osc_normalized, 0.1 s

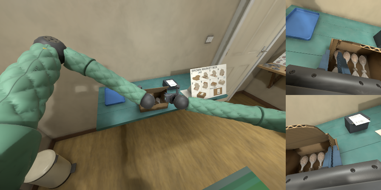R 765 -136 130, 88 26 -41, 27 -96 -2, 2. L 701 67 131, 78 25 -58, 32 -95 2, 22. Base. Head 4 39. Camera 147 11 615, 77 6 -63, 8 -100 0

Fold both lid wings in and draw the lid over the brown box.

[0.000, 0.000, 0.000, 0.000, 0.000, 0.000, 1.00, -0.011, -0.002, 0.008, 0.000, 0.000, 0.000, 0.60, 0.000, 0.000, 0.000, 0.000, 0.000]
